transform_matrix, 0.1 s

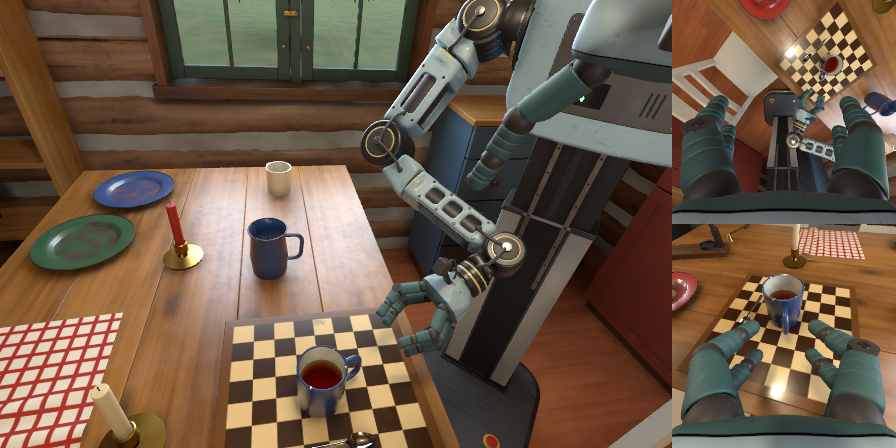R 453 -144 886, 76 -44 -48, -50 -87 -1, 49, tips 18 -33 131, 19 33 131, -19 33 131, -19 -33 131. L 570 -6 1260, 0 0 -100, 0 -100 0, 112, tips 19 66 131, 19 -66 131, -19 -66 131, -19 66 131. Camera 846 -27 1376, -68 -45 -58, -58 81 6
right matrix: 0.416 -0.500 0.760 0.453 -0.245 -0.866 -0.435 -0.144 0.876 -0.005 -0.483 0.886; gripper: 0.049; thumb: 0.018 -0.033 0.131; index: 0.019 0.033 0.131; middle: -0.019 0.033 0.131; ring: -0.019 -0.033 0.131
left matrix: 1.000 -0.001 -0.001 0.570 -0.001 -1.000 -0.001 -0.006 -0.001 0.001 -1.000 1.260; gripper: 0.112; thumb: 0.019 0.066 0.131; index: 0.019 -0.066 0.131; middle: -0.019 -0.066 0.131; ring: -0.019 0.066 0.131

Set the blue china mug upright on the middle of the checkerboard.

right matrix: 0.412 -0.504 0.759 0.440 -0.243 -0.864 -0.442 -0.136 0.878 -0.002 -0.478 0.904; index: 0.019 0.032 0.131; ring: -0.019 -0.032 0.131
